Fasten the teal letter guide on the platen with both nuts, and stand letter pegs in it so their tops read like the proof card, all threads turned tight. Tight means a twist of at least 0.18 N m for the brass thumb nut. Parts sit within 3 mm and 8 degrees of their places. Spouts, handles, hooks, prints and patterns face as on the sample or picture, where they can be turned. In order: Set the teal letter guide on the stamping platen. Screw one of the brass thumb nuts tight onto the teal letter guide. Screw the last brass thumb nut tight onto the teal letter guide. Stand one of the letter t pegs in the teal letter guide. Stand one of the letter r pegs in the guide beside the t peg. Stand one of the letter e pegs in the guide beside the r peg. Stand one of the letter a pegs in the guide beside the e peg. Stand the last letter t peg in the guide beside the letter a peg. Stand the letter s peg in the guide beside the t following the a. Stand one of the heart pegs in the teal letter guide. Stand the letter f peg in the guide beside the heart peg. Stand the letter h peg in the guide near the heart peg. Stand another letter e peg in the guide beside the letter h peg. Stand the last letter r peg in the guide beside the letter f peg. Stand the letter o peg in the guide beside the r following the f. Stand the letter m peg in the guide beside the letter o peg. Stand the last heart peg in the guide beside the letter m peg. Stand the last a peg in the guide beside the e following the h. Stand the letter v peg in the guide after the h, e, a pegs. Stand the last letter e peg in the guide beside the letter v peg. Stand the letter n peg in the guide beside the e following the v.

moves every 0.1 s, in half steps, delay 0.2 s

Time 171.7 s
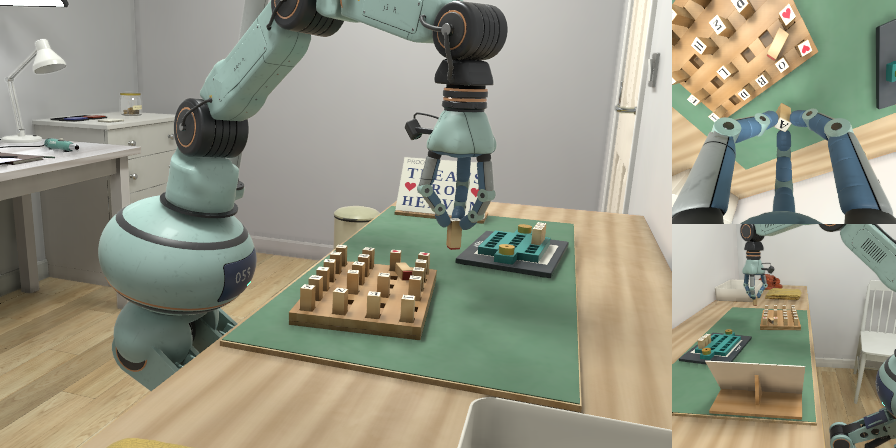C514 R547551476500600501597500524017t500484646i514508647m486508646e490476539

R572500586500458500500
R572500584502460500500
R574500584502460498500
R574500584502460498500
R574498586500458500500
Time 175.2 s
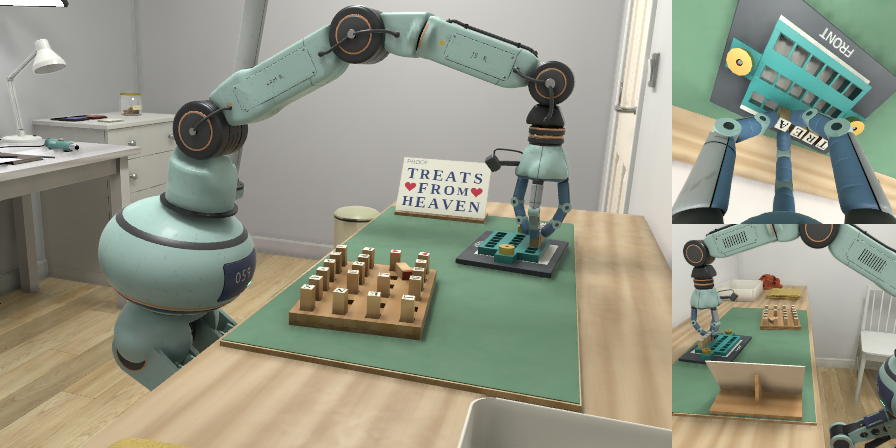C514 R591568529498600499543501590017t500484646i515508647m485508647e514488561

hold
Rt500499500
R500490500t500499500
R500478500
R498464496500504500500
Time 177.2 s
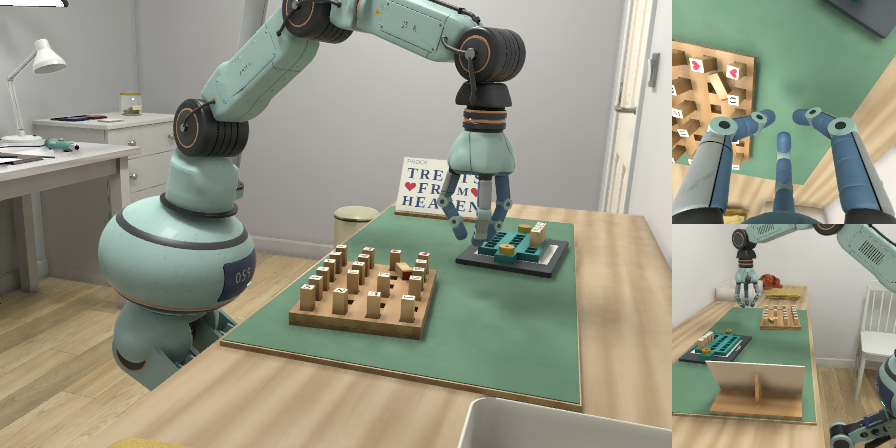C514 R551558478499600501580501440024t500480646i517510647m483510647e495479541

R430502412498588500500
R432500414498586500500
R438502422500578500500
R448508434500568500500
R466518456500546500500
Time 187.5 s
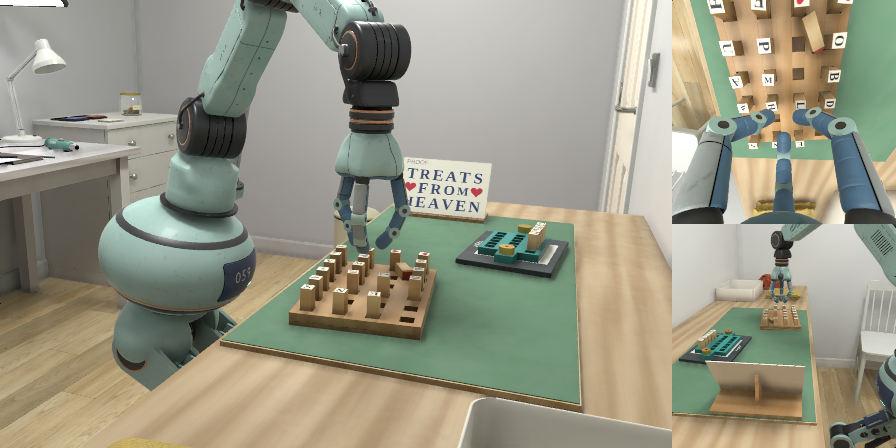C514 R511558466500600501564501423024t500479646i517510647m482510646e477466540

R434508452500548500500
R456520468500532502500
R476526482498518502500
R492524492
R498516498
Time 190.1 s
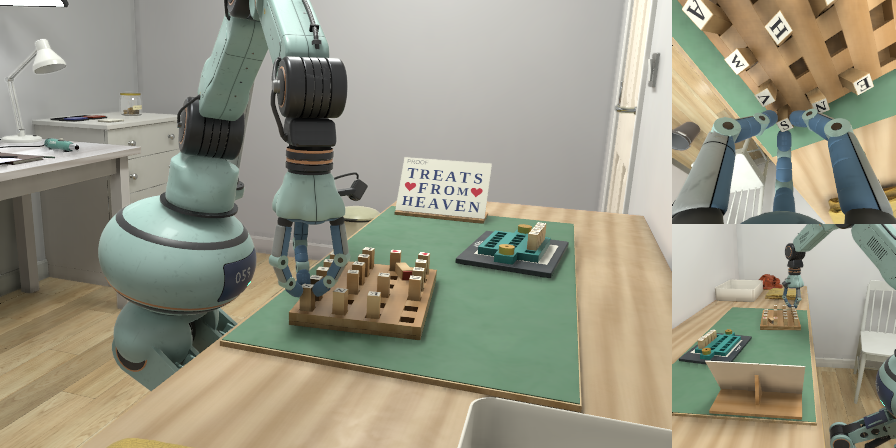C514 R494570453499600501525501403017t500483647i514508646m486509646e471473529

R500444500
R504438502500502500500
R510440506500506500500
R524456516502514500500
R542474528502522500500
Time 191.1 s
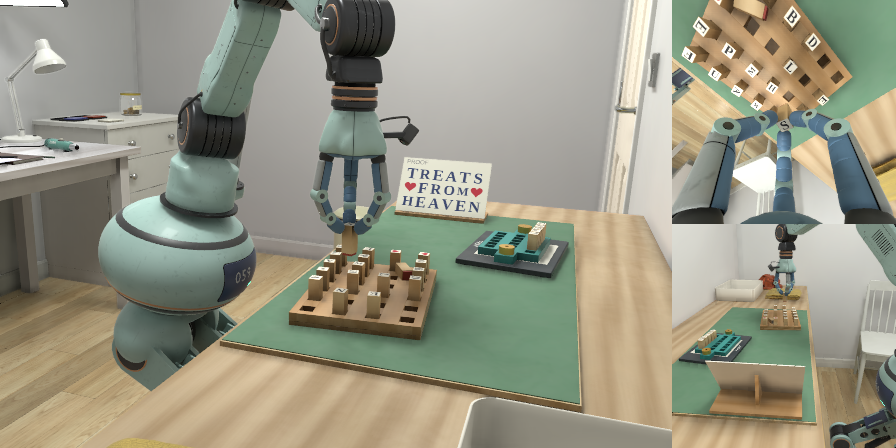C514 R509551465499600501495501400017t500483647i514508646m486508646e474466539

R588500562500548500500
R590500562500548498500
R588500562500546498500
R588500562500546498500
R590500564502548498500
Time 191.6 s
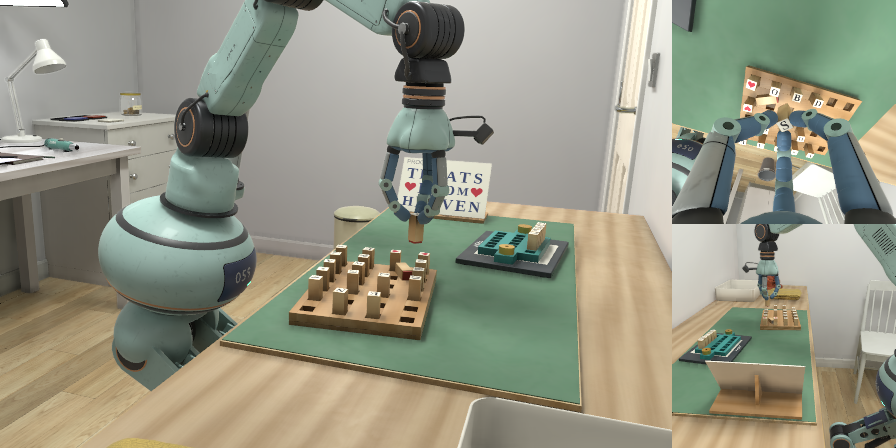C514 R534551482499600500451500413017t500483647i514508646m486508646e482465547

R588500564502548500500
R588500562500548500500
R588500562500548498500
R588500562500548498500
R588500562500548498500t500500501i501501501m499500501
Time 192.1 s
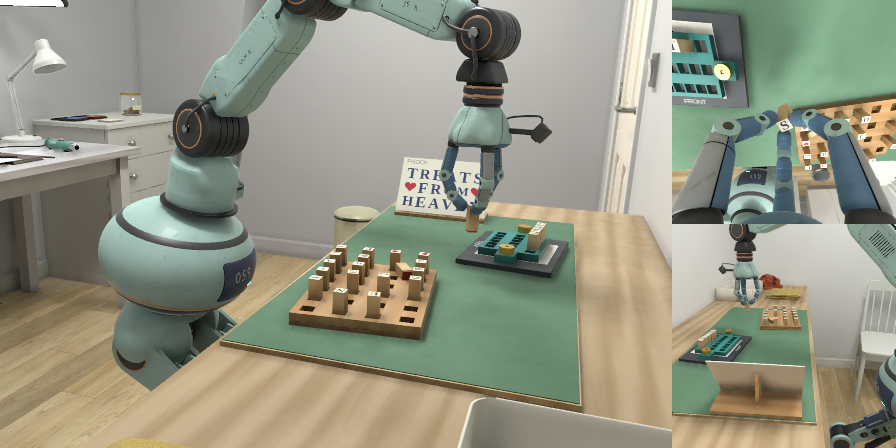C514 R558551499499600500418499443016t500483646i514508646m486508646e492469552

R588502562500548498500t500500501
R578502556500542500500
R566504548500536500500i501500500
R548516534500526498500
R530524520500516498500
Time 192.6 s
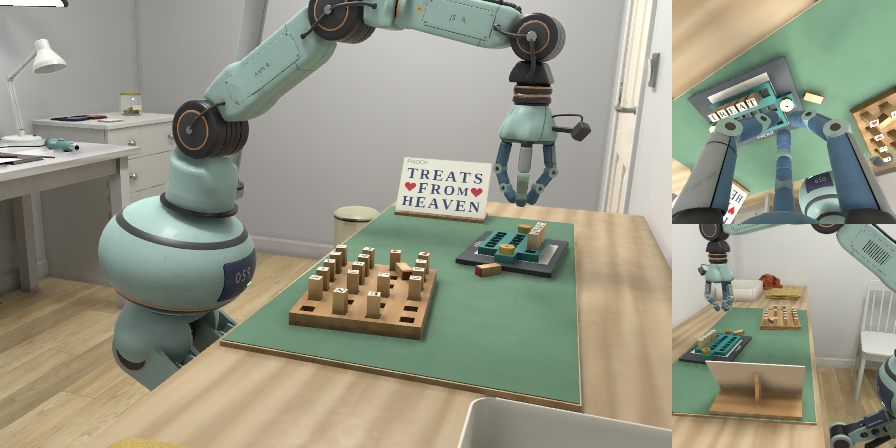C514 R581551516498600500402498482015t500484647i514508647m486508647e505479556

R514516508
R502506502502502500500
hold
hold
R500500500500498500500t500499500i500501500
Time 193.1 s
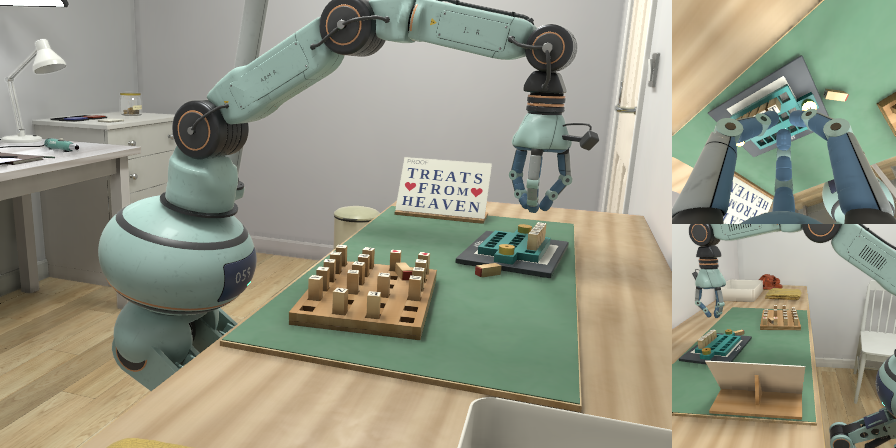C514 R587555520499600501400499493015t500484647i514508647m486508647e510485557

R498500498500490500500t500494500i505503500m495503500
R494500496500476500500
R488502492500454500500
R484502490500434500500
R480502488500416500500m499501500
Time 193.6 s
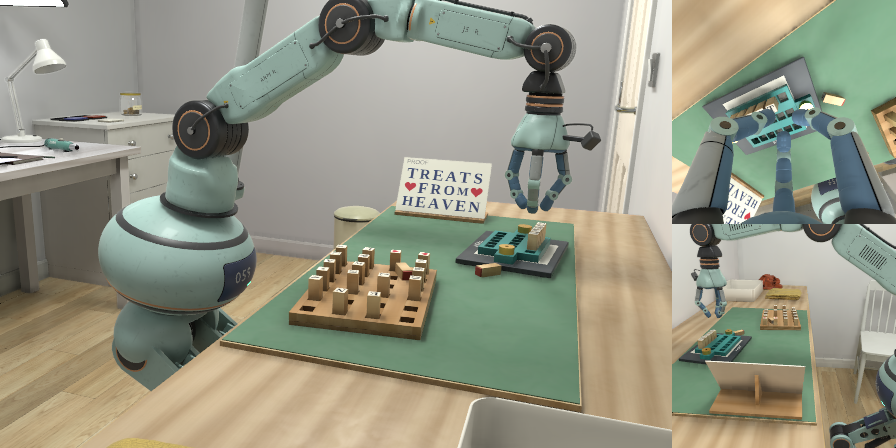C514 R586555519499600501402499479025t500479647i518510647m482510647e509484557

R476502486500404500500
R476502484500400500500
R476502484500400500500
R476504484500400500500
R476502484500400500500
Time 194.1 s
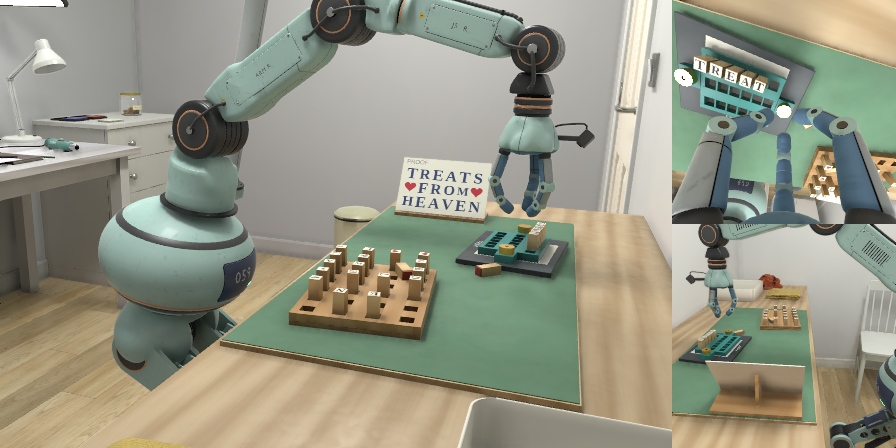C514 R580556515499600500451500413027t500478647i519511647m481511647e506480556

R476502486500400500500
R476504484500400500500
R476502484500398500500
R476502486500400500500
R476504484500398502500
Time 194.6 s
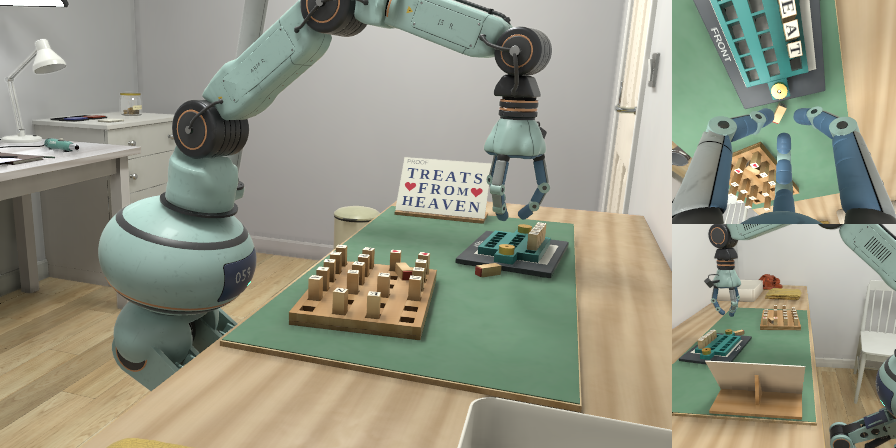C514 R573556511500600500543500410027t500478647i519511647m481511647e502476555

R476504484498400502500
R476502484498400500500
R476502486500402500500
R476512486500406502500
R480520488500414500500
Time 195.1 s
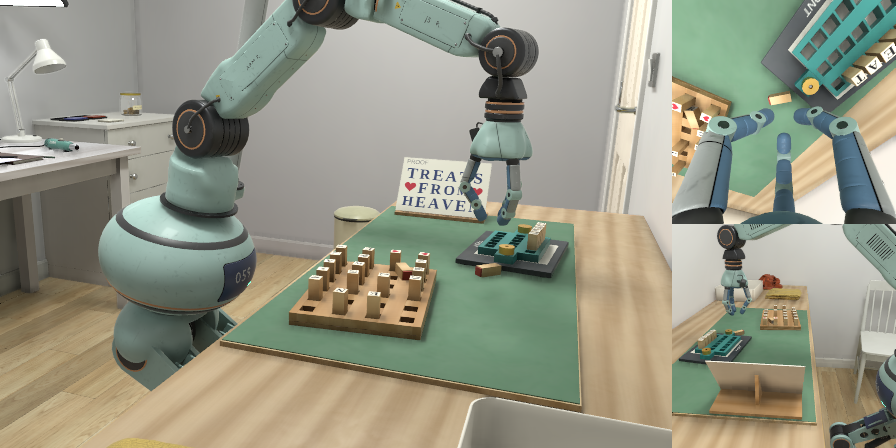C514 R567557507500600500599500483027t500478647i519511647m481511647e498473554

R484534490500436500500
R490546494500458500500
R496552498500478500500
R498550500498492500500
R500536500
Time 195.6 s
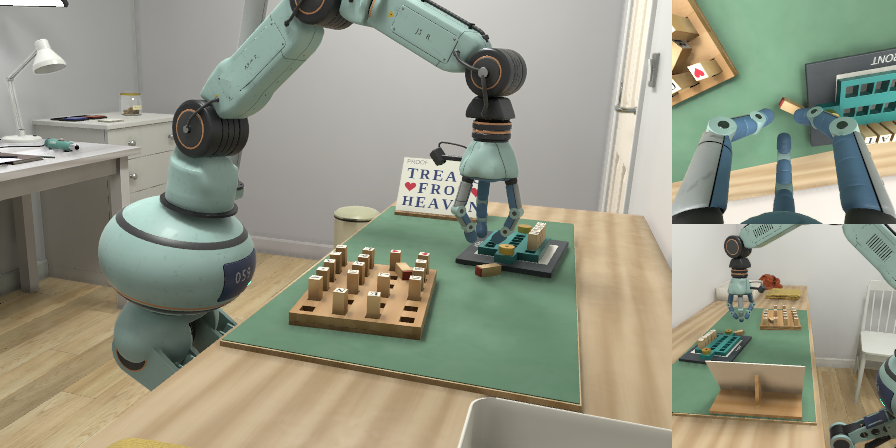C514 R562566504500600501590500543027t500478647i519511647m481511647e497473553

R500520500500500500500
R500510500
hold
hold
hold
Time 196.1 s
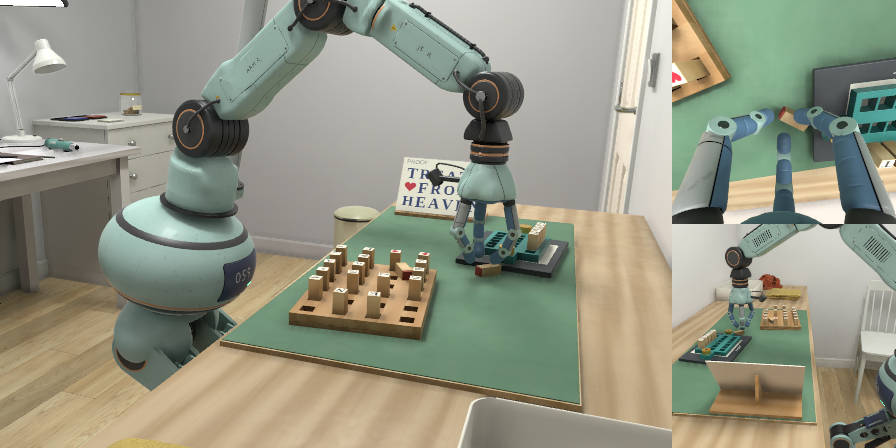C514 R562573504500600500590500545027t500478647i519511647m481511647e499476551

R498506500
R498512500
R500520500
R500524500
R500518500
R500510500
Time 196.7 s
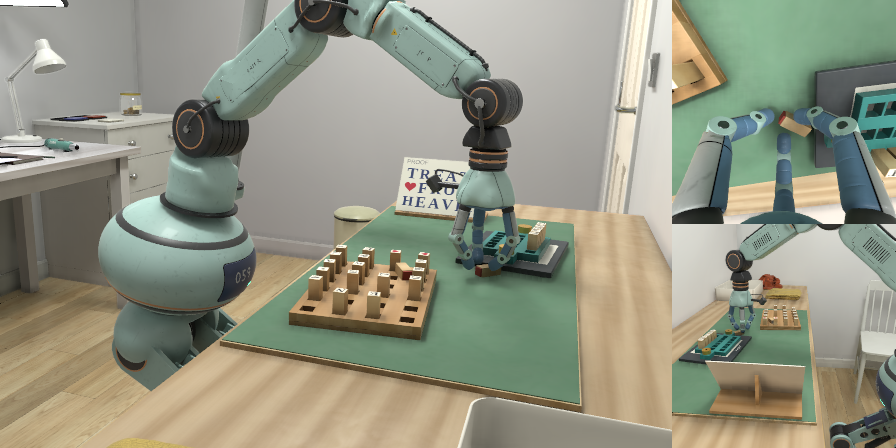C514 R562576504500600500590500544027t500478647i519511647m481511647e499476551

hold
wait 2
Rt500506500i495498500m504497500
hold
Ri495497500m505497500
Rt500503499i497498499m503498499
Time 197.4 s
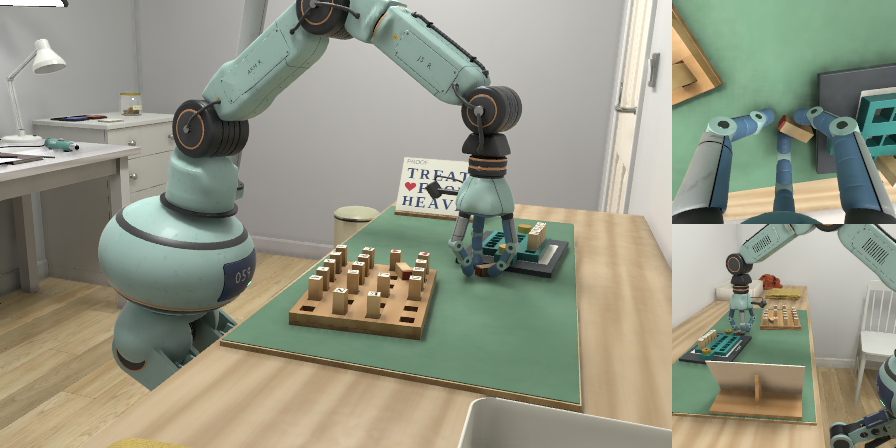C514 R562578504500600500590500544026t500479647i518510647m481511647e500477551

R500498500t500504498i496497498m505498498
R500494500t500501500i498499500m502499500
R498492494500494500500t500499500m502500500
R496488486500484500500t500498501i498500500m502500500
R494490476500474500500m503500499
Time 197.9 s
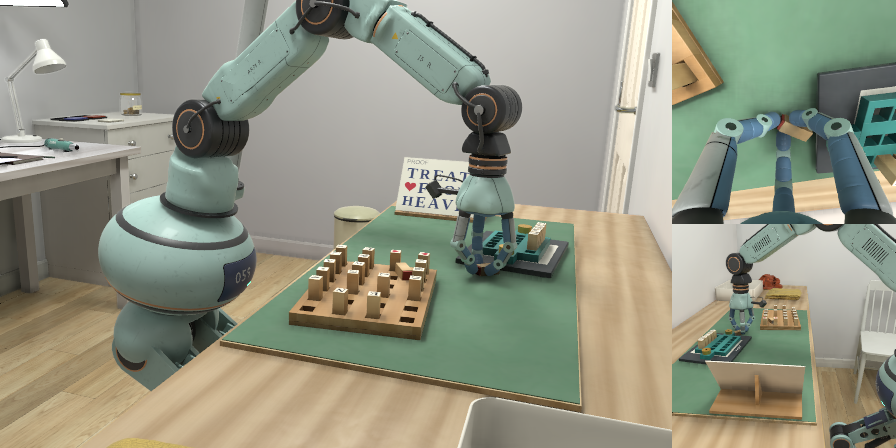C514 R562578504500600500590500544015t500486646i515507647m485508647e500477551

R492494466500462500500
R490500460500456500500i497500499m504500499
R488502458498454500500
R490502464498458502500i497500498
R492504472500466502500
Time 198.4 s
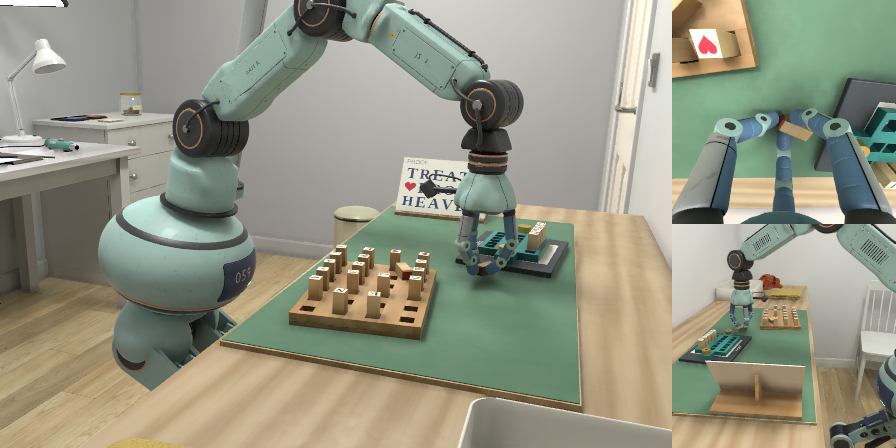C514 R560576497500600501574499568016t500484647i515508647m485508647e499479547

R496508482500478500500i496500498m504499499
R498508490
R498508496500498500500
R500508500m504499498
R500506500i495500499
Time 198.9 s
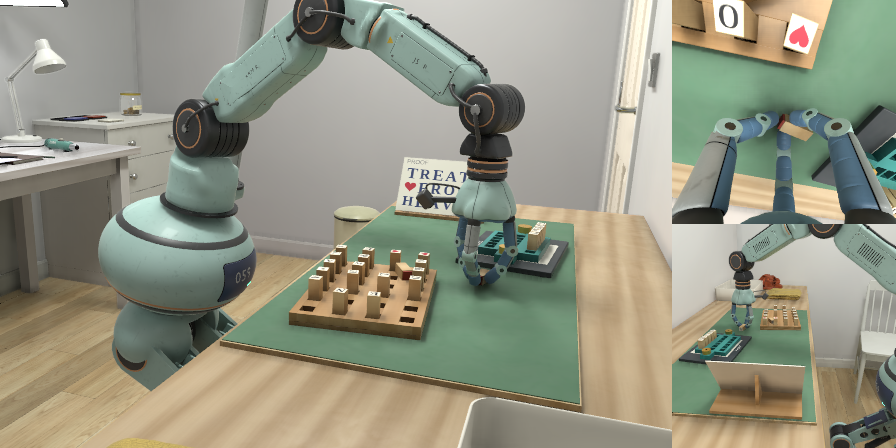C514 R558577490500600500553500585016t500484647i515508647m486508647e499482544

Rm505499498
hold
hold
Rt500493500i502504499m497504499
Ri503505498m496505498
Rt500494500i504505498m495505498
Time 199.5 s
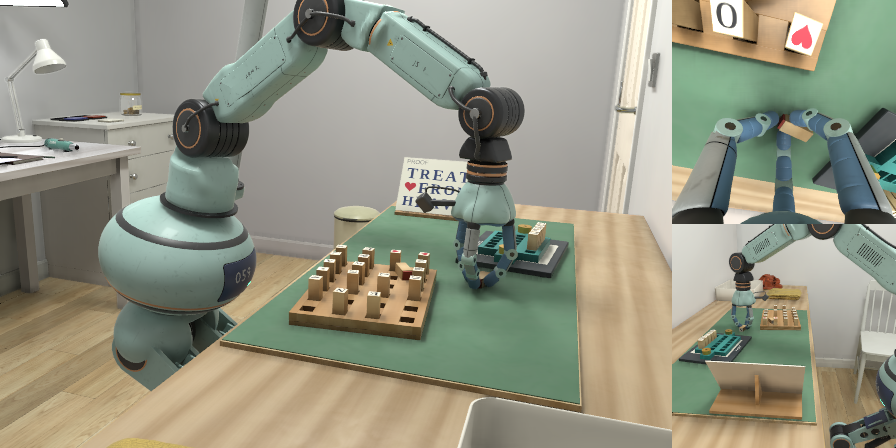C514 R558578490500600500553500585016t500484647i515508647m486508647e499482543

Ri504502500m496503500
Ri503500501m497500501
hold
R500498500498498500500i501499501m499499501
R498498500494498502500
R498498502490500506500
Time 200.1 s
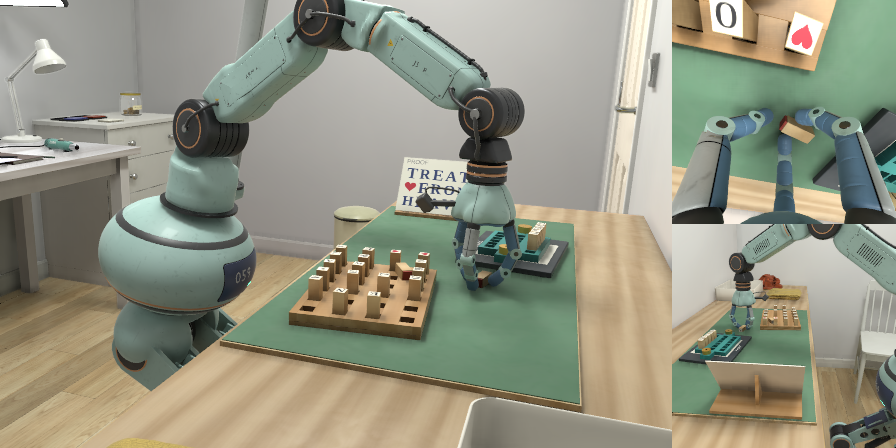C514 R558579490500600500553500585030t500477647i520512646m480512646e499482543

R502496504484500510500
R504494506478500514500
R506494508474500516500
R506496510472500518500
R508496512470500518500
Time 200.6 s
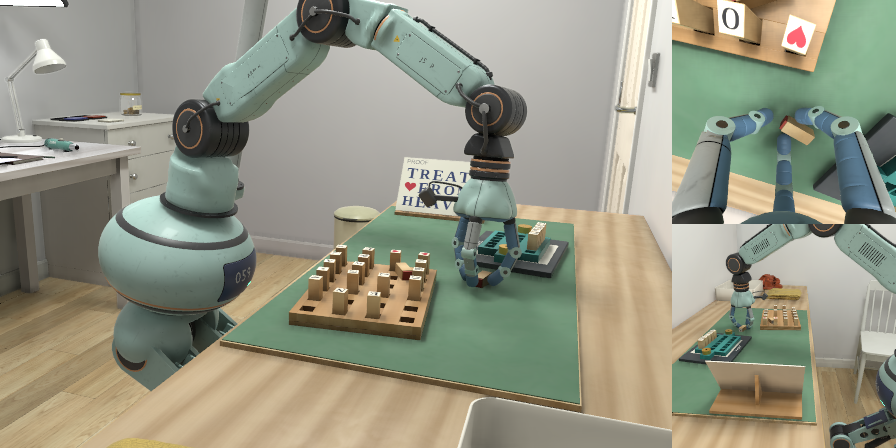C514 R558578490492599488552514584030t500477647i520512647m480512647e501481547

R508498512472500518500
R508500514472500518500
R508502514470500518500
R508504516470500518500
R510504514474500518500
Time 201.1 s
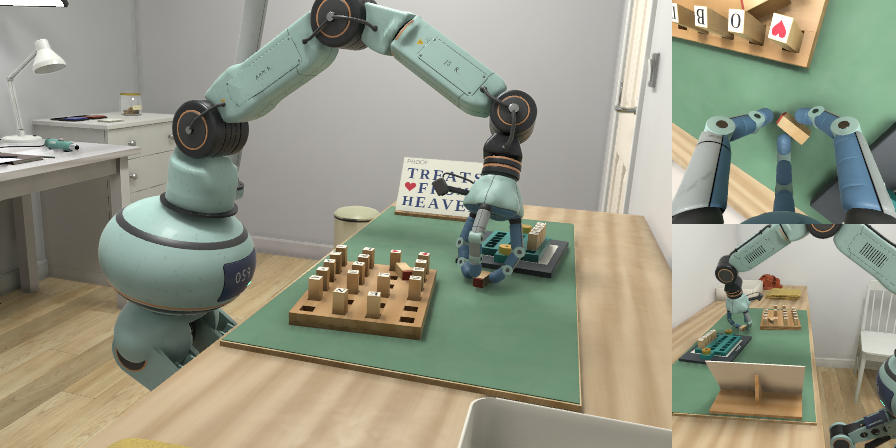C514 R559577492476589462547545576030t500477647i520512647m480512647e507482555

R510504514476500516500
R506504512480500512500
R504502508488500508500
R502502504494500504500
hold
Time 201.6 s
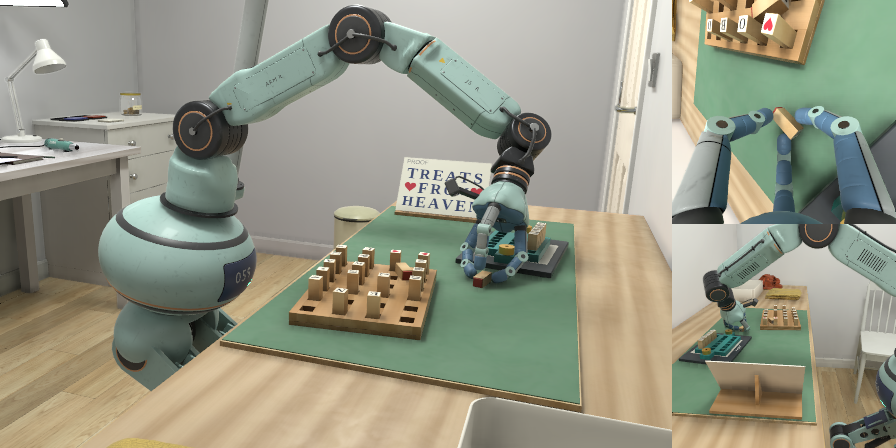C514 R561577495464573442539568562030t500477647i520512647m480512647e514489561

hold
hold
R502500500500502500500t500505500i496497500m504498500
R504500502500504500500
R504500502500504500500t500506500i495497500m504497500
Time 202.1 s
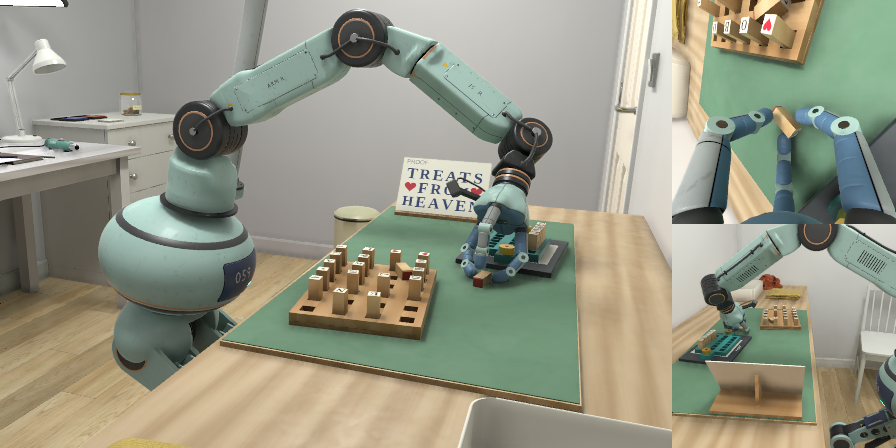C514 R561577496463571440537570560030t500477647i520512647m480512647e515490561

Rt500504500i496498500m504497500
R500494500t500503499i496498499m504498499
R500488500t500504498i495497498m505497498
R500480500t500501500i498500500m502499500
R500474498504500498500t500499501
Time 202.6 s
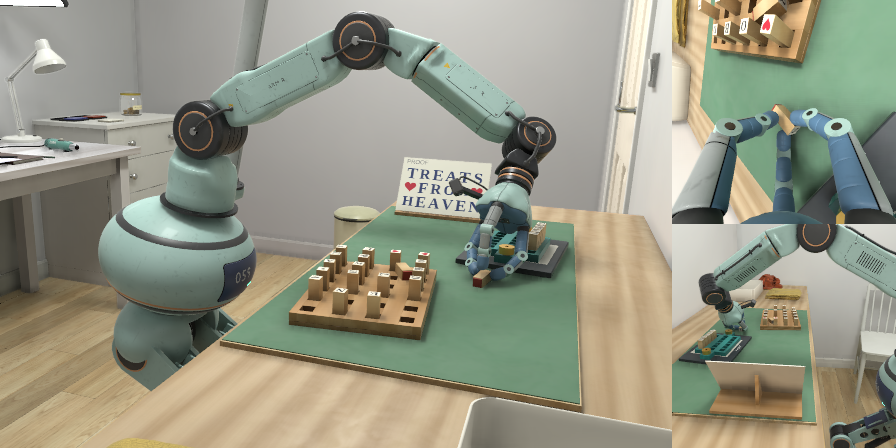C514 R562576496461571441539571559017t500485646i515508647m485508647e515491561

R498478498510500494500m502500500
R498486496516500488500
R496492494522500484500m503500499
R494494492528500482500i497499499m504500499
R494496494530500482500
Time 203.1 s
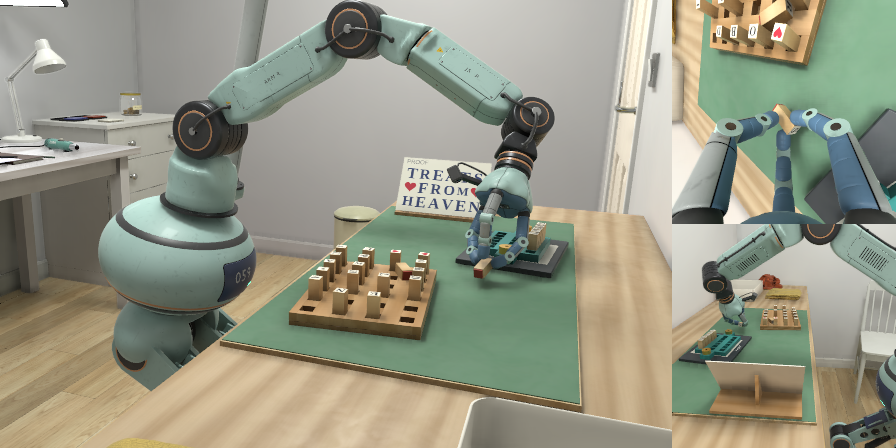C514 R562571496466578448543562565017t500485647i515508647m485508647e512486560

R496496494530500482500m504499499
R496496492530500482500i496499498
R496496492528500480500
R494496492528502480500
R494496492530502480500m504499498
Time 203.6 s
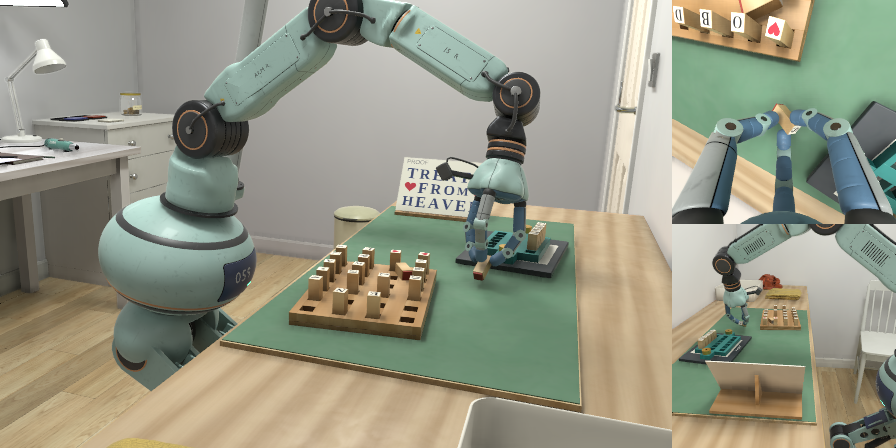C514 R561571495481594472551533579016t500485647i515508647m486508647e505480555

R496498492530500480500
R496498492528500482500i496500498
R494498492528500482500m504499498
R494498492530500480500i495500498
R494500492530500480500
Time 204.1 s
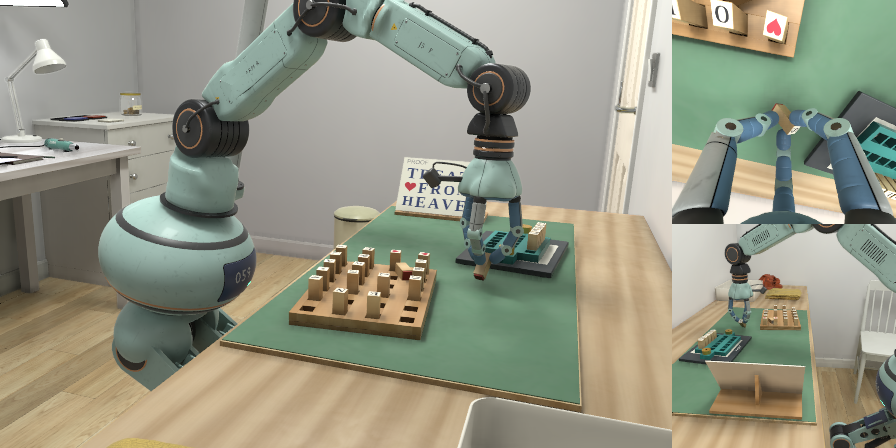C514 R561570494500600499555501584016t500485647i514508647m486508647e499478548

R494500492530500482500m505500499
R494500492530500482500
R496500492528500480500i495499499
R494502494530500480500m505500498
R494500494530500482500i494499499
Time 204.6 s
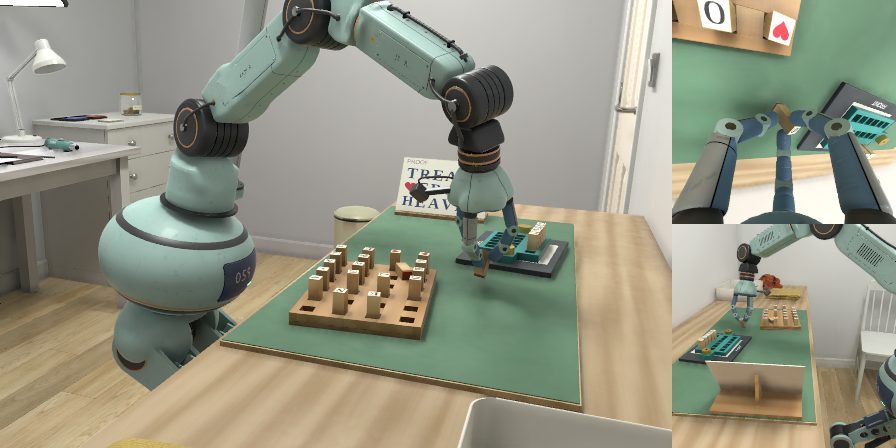C514 R560570492518595527552468579016t500484647i514508646m486508647e495482538

R496502492530500482500i494499498
R496502494528500480500m506499498
R496502494526502482500
R496500494522500486500
R496504496516500490500i494499497m506499497
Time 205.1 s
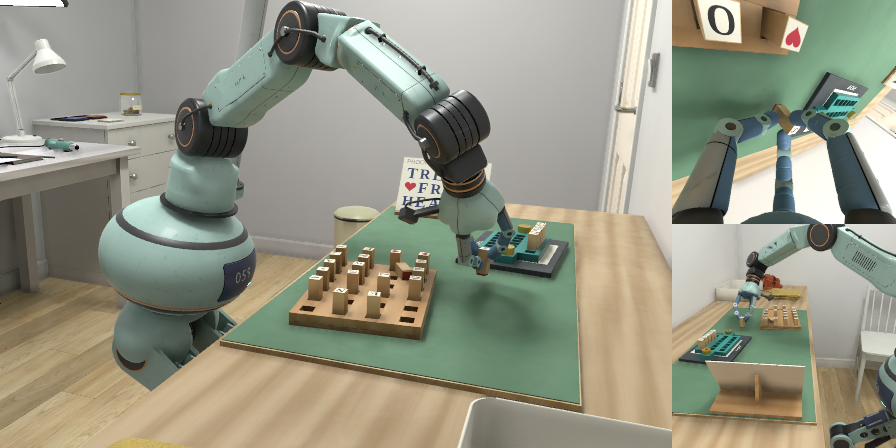C514 R559569491534579551543439566016t500484647i514508647m486508647e492491528

R498508498510500494500
R500514500
R500516502
R500516502
R500514500i493500498m507499498
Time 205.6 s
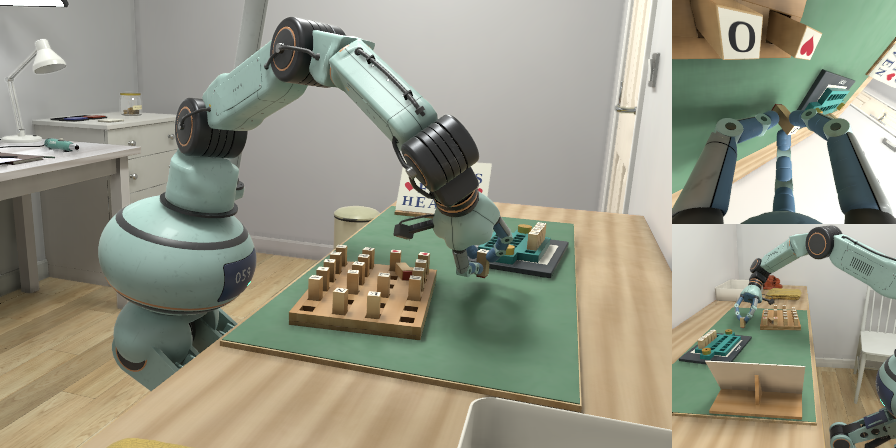C514 R559571491538571559539430559015t500484647i514508647m486508647e491497523

R500512500
R500506500
R500502500i493499497m507499497
R500502500
hold
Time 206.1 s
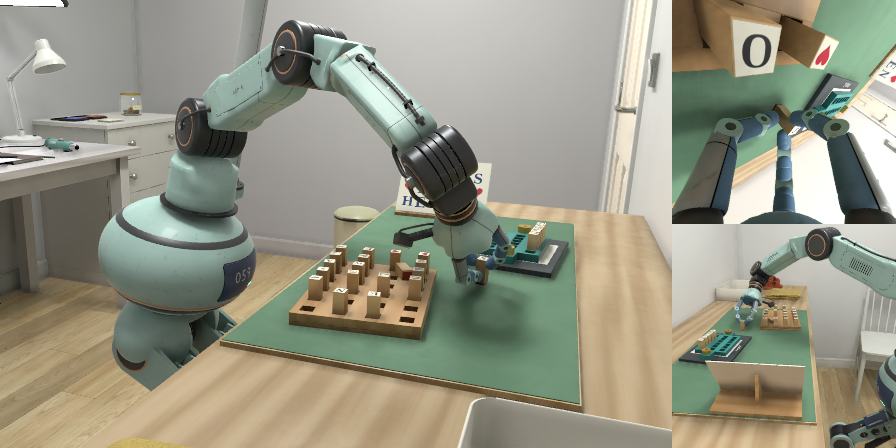C514 R559574491538571559539430559016t500484647i514508647m486508647e491498522

hold
Rt500494500i498502498m502501498
Ri500502498m500502498
Ri500503498m499503498
Ri501502498m499502498
Rt500499500i501502499m499502499
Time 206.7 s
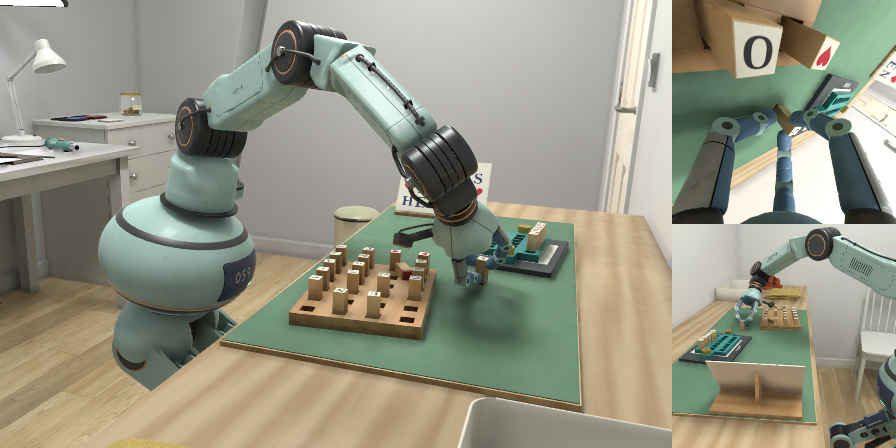C514 R559574491538571559539430559020t500480647i515509646m485509646e491498522

Ri502501500m498501500
Ri503500501m497500501
R498494498i503499502m497500502
R496488494
R494480490
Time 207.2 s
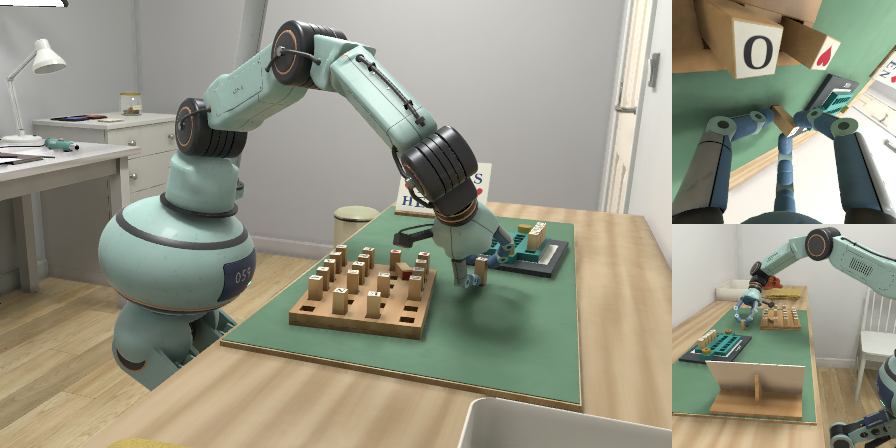C514 R559574491538571559539430559025t500478647i517512645m483511645e491498522

R492474486
R492474488500502502500
R494478492498504506500
R500484498492508512500
R504492506486512520500
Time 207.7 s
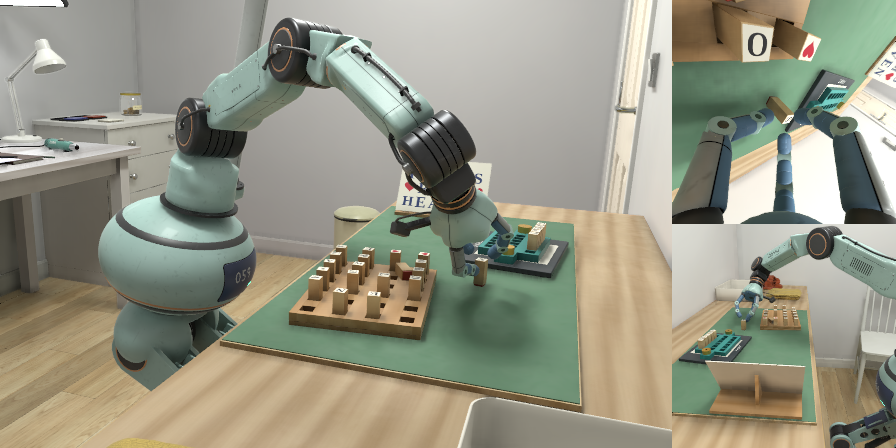C514 R557568488538571559540430559028t500478647i519511646m481512646e490497522

R506496512482514526500
R508496512480518528500
R508496512478520530500
R506496514476522530500
R508496514476522526500
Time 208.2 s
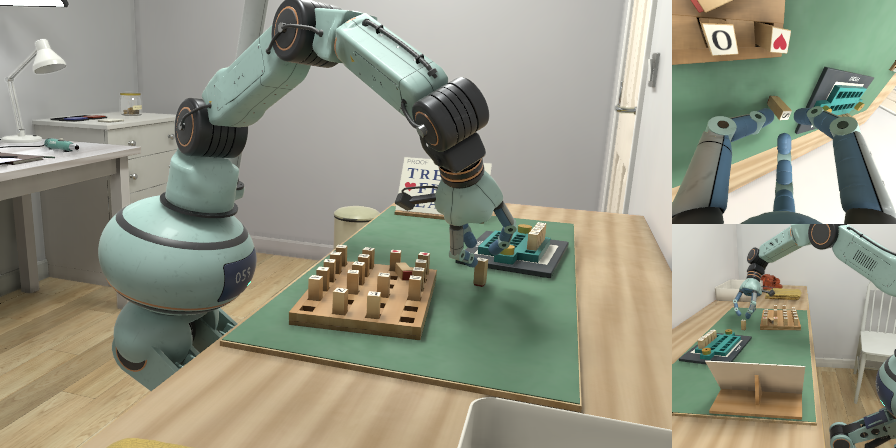C514 R558567489529585544559447561028t500478647i519511646m481512646e491488529

R508496514476522526500
R508498514474524526500
R510498514474524522500
R508498514476520520500
R506498510478518516500
